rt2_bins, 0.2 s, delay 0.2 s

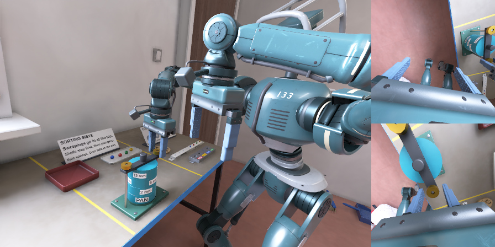R 473 -108 156, 0 -1 -100, 33 -94 1, 46. L 457 150 291, 0 0 -100, 0 -100 0, 110. Base. Camera 690 461 439, -46 -84 -28, -88 46 10

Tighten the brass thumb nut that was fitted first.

0 128 128 134 127 128 171 147 128 128 128 128 128 128 0 128 128 128
